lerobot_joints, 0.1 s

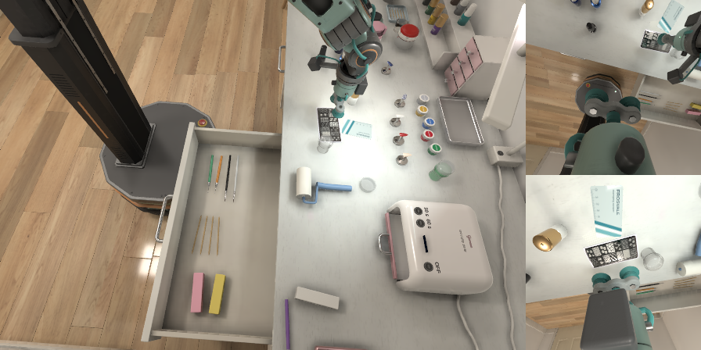R joints 96 -8 -4 52 -6 -44 8, 678 -176 197, 0 -1 -100, 6 -100 0, 40. L joints 123 -9 48 80 47 -39 2, 551 -29 402, 0 0 -100, 0 -100 0, 40. Torso joints 735. Camera 493 -694 797, 0 44 -90, 100 7 3
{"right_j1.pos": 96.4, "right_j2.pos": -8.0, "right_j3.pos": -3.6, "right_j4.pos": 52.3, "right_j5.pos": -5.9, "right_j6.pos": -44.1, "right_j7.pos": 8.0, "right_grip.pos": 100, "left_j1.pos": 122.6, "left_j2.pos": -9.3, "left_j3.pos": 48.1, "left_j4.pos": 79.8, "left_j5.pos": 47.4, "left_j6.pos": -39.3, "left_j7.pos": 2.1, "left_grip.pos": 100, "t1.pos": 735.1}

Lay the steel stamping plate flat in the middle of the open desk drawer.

{"right_j1.pos": 91.0, "right_j2.pos": -7.8, "right_j3.pos": -4.0, "right_j4.pos": 47.1, "right_j5.pos": -5.3, "right_j6.pos": -44.0, "right_j7.pos": 7.8, "right_grip.pos": 0, "left_j1.pos": 122.6, "left_j2.pos": -9.3, "left_j3.pos": 48.1, "left_j4.pos": 79.8, "left_j5.pos": 47.4, "left_j6.pos": -39.4, "left_j7.pos": 2.1, "left_grip.pos": 100, "t1.pos": 735.0}
